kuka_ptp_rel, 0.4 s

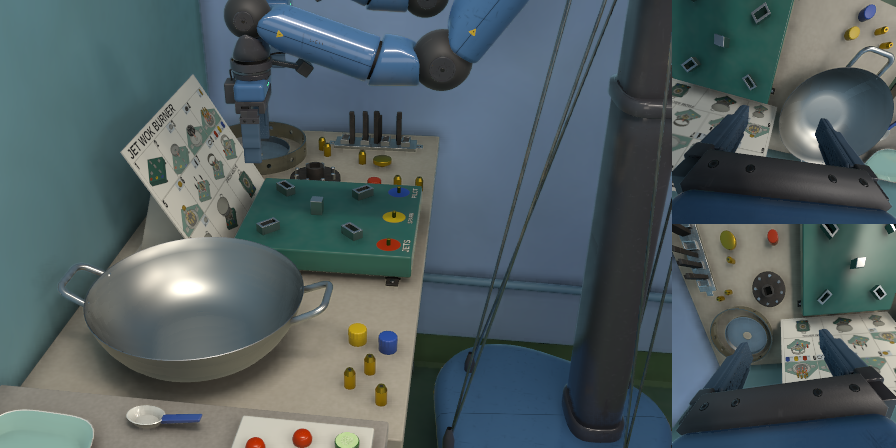R joints -1 29 85 0 -115 1, 595 -206 324, 0 0 -100, 0 100 0, 94. L joints -2 28 82 0 -110 2, 596 195 293, 0 0 -100, 0 100 0, 94. Torso joints 845. Base. Camera 384 1495 866, 5 -87 -49, -100 -5 -2

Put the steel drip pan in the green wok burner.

R: PTP_REL {A1 0.19, A2 0.11, A3 -0.34, A4 0.09, A5 0.18, A6 -0.15}
L: PTP_REL {A1 -0.18, A2 0.16, A3 -0.31, A4 -0.08, A5 0.10, A6 0.15}
SET_base({forward 25.7, left 13.8, turn_left 1.88})
